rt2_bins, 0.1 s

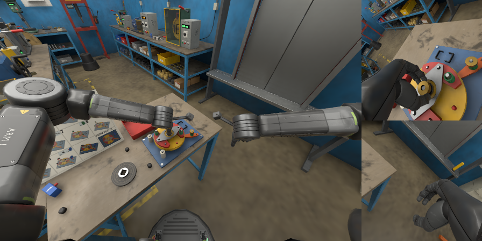R 400 -254 114, 0 0 -100, 75 -67 0, 31, tips 15 24 124, 24 70 126, 6 70 125, -10 40 66, -22 39 60. L 480 61 96, 0 0 -100, -99 -14 0, 26, tips 16 -26 124, 24 -66 125, 6 -68 125, -10 -40 61, -21 -40 55. Base. Head 0 45. Camera 74 -2 578, 70 0 -71, 0 -100 0

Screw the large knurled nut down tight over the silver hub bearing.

0 128 128 128 128 128 128 171 128 128 128 128 128 128 128 128 128 128 128 128 128 128 128 128 128 128 128 128 86 225 128 128 128 128 128 128 128 128 128 128 128 128 127 128 127 128 128 128 128 128
